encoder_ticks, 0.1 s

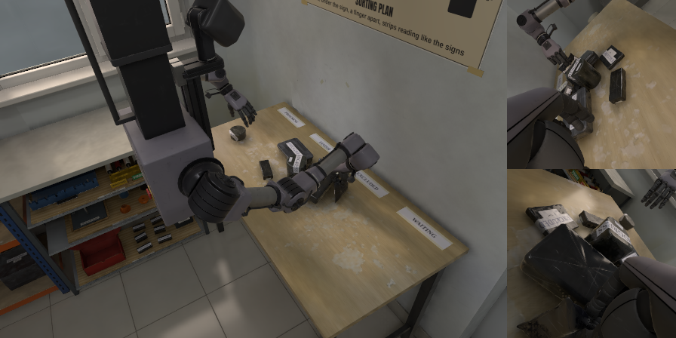R joints 45 -15 58 28 -101 -97, 599 -30 64, 16 6 -98, -35 94 0, 4, tips 16 33 125, 21 52 126, 5 51 125, -11 40 63, -27 38 57. L joints -10 86 104 117 -58 -77, 422 479 157, 17 4 -98, -26 97 0, 96, tips 15 10 124, 26 -103 125, 5 -103 125, -16 -103 122, -39 -100 104. Torso joints 390. Base. Camera -110 -826 1075, 30 69 -66, 88 -47 -9
2565,1881,2707,2372,900,941,4,16,33,125,21,52,126,5,51,125,-11,40,63,-27,38,57,1933,3031,3228,3381,1389,1175,96,15,10,124,26,-103,125,5,-103,125,-16,-103,122,-39,-100,104,390,0,0,2048

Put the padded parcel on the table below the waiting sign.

2567,1879,2731,2372,879,955,0,16,48,120,20,44,123,5,45,122,-11,40,61,-27,38,55,1934,3031,3227,3381,1389,1175,96,15,10,124,26,-103,124,5,-103,125,-16,-103,122,-40,-100,105,390,0,0,2048
